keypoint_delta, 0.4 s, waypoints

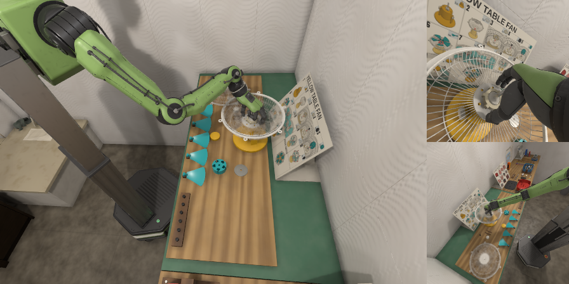R 126 719 681, 0 100 -2, 84 -1 -54, 72, tips 15 3 124, 24 90 126, 7 91 125, -10 41 66. Base. Camera 887, -5 79 61, 100 7 0

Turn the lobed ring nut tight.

R497506527488499412526492496t500500500i501501500m500499500r500500500 B500500500
